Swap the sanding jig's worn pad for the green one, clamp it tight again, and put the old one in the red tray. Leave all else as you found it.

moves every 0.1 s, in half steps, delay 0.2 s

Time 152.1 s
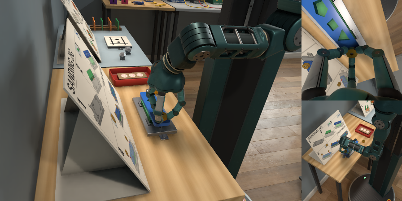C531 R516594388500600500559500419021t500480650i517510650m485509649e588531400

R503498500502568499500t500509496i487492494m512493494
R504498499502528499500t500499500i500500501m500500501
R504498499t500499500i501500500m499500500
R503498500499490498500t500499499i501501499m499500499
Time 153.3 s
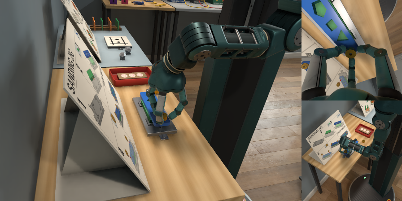C531 R517594388501600500574499433033t500474651i522513651m479512650e591531401

R498498501500430503500t500504501i495497501m504498501
R497498500498466504500t500507500i494496500m506496500
Rt500512496i485491493m516491493
Rt500501500i498499500m501499500
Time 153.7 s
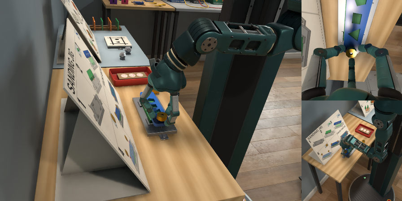C531 R517593388501600501600499493039t500472652i524514652m475514652e598530402

R500500500500504500500i500500501m500500501
R500498500500506500500t500516493i480489489m518490490
R500500500500530500500t500531482i463479471m535480472
R500500500500566500500t500532480i462478467m537479469
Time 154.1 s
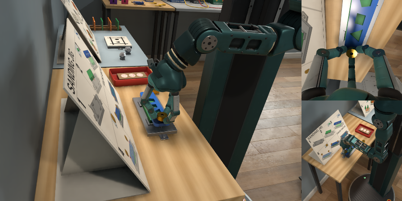C531 R517593388500600500600500496028t500477652i519511652m481511651e599530402

R500500500500592500500t500526485i468481475m530483477
R501500502500602500500
R501498502500608500500t500528483i464479471m533481474
R503498500502610499500t500531480i461478466m536479469
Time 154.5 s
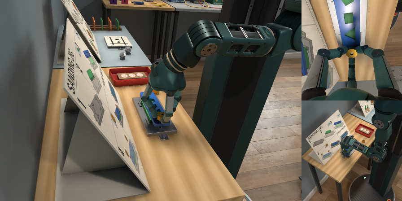C531 R517594388500600500591500458021t500480651i517510651m485509650e595531402

R503500500500610497500t500533478i460477463m537479466
R503500500499610498500m537479467
R503498500499590498500t500519490i475485484m523487485
R504498499502550499500t500502499i497498499m503499499
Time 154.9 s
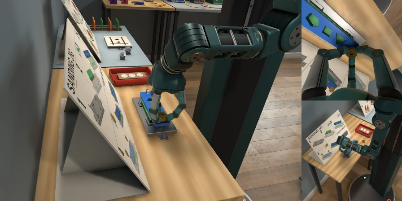C531 R516594388500600500534500406021t500480650i517510651m485509650e584530398

R504498499502516499500t500499500i501500500m499500500
Rt500499500m499500500
R503500500499478498500t500499500i501501500m499500500
R503500500499436498500t500498500i502501500m499500500
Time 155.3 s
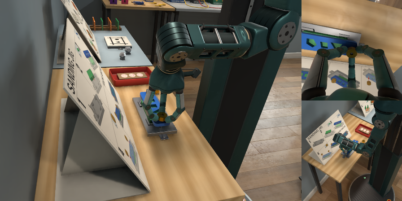C531 R516593388500600500493500400025t500478651i518510652m483510651e577529395

R502500499500402500500t500493500i507504500m494503500
R502500499498388501500t500493501m493504501
R500498500498386501500i505503501
R501498502500388503500
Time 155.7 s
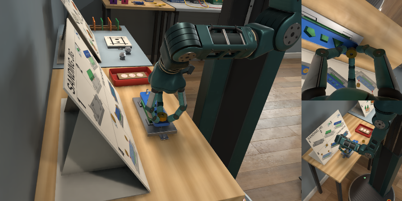C531 R517594388501600500530500405031t500475651i521512652m480511651e582530397

R498498501500390503500
R497498500500396503500
R497498500498408504500t500502500i497498500m502499500
R498498501498444504500t500508500i492496500m507496500
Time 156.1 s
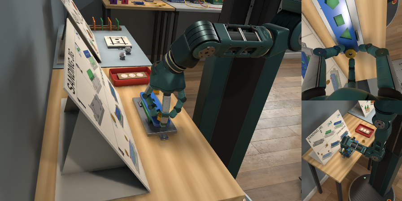C531 R517594388502600500589498455043t500470652i526515652m474515652e594531402

R498498501500478503500t500504499i494497498m505497498
R498500501500494503500t500518493i478487488m522487489
Rt500502500i497498500m502499500
Rt500499501i500500501
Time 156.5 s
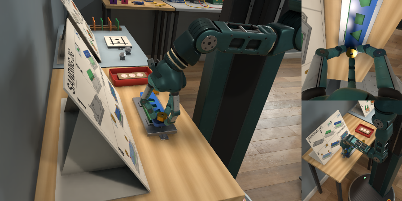C531 R517593388501600500600499497032t500476652i520512652m479512652e599530402

Rt500514493i481489489m518490490
R500500500500510500500t500530482i464479470m536480471
R500500500500540497500t500528483i466480472m534480472
R500500500500574497500t500525486i468482476m530483477
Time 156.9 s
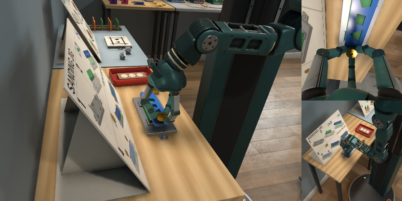C531 R517593388500600500600500498024t500478651i517510651m482510651e599530402

R502498499500596500500i467481474m530483476
R503498500500604500500t500527483i464479470m533481472
R503500500500610500500t500531480i461478465m537479467
R503500500502612499500t500533477i459476460m539478462
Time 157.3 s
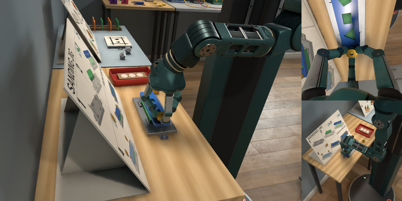C531 R517594388500600500589499454022t500480650i517510650m484509650e595531402

R503498500502612499500
R503498500499610498500t500530481i462478466m536479468
R503498500499580498500t500514493i480488488m519489489
R503498500500538497500t500499500i499500500m500500501
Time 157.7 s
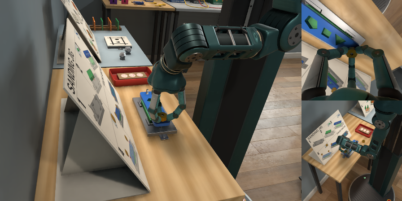C531 R516594388499600500529500404021t500481650i516509650m484509650e583530397

Rt500499500i501500500m499500500
R503500500500498500500t500499500i501501500m499501500
R503500500500466500500t500499500i501501500m499500499
R502500499500424500500t500497500i503501500m498501500
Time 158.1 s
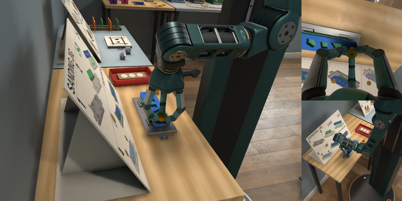C531 R517593388500600500493500400025t500478650i518510651m482510651e577529395

R502500499500396500500t500496500m498501499
R500500500498390501500t500497500i503502500m498501500
R500498500500388503500t500497501i504502501m496502501
R500498500500388503500t500497502i504502501m496503502
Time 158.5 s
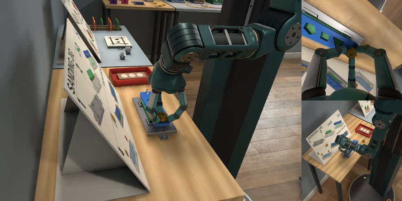C531 R517594388501600500537499407031t500475650i520512651m480511651e584530398

R500498500500392503500t500497502i504502501m496502502
R498500501500400503500t500498501m497502501
R497498500498420504500t500504501i496498501m503498501
R497498500498456504500t500505500i492495500m504498500
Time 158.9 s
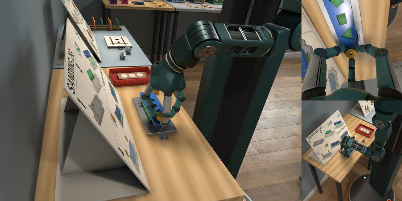C531 R517594388502600500592499461040t500471652i524514652m476514652e595531402

Rt500505500i496498500
Rt500506500i495497500m505497500
Rt500505500
R498500501500504500500t500505498i494496497m506496497
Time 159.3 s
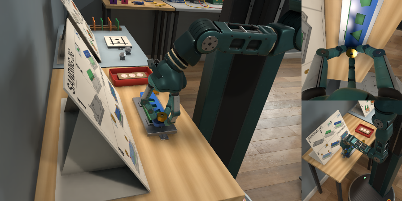C531 R517594388500600500600500497031t500476653i520511652m478513653e599530403

R500500500500522500500t500518490i477487485m522487486
R500500500500556500500t500528482i466480473m533481474
R500498500499584498500t500523488i472484481m526485483
R503498500500600497500t500518491i476486485m521488487
